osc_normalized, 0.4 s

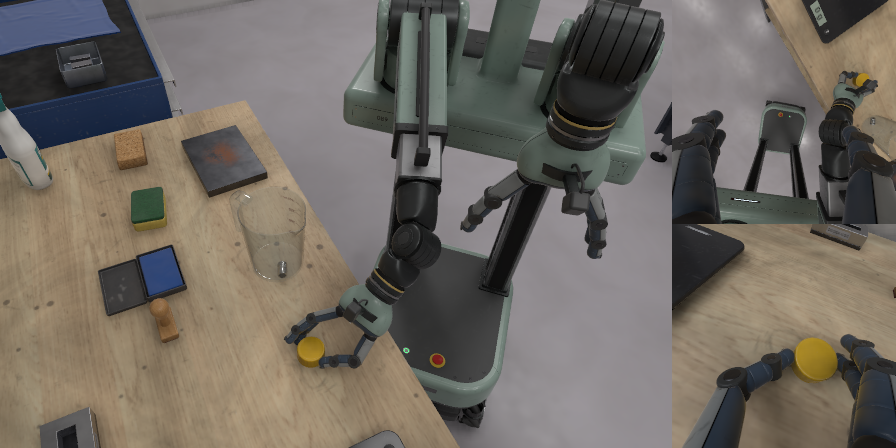R 653 -147 915, 64 -38 -67, -36 -92 18, 46, tips 0 3 140, 12 69 147, -12 62 148. L 554 86 1224, 1 0 -100, 14 -99 0, 126, tips 0 75 145, 12 -74 147, -12 -74 147. Camera 1032 -3 1684, -65 -22 -73, -34 94 1

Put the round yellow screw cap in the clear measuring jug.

[-0.013, -0.017, 0.361, 0.198, 0.114, 0.028, 0.51, 0.000, 0.000, 0.000, 0.000, 0.000, 0.000, 0.000, 0.000, 0.000, 0.000, 0.000, 0.000, 0.000, 0.000, 0.000, -1.00, 0.000, 0.000, 0.000, 0.000, 0.000, 0.000, 0.000, 0.000, 0.000]
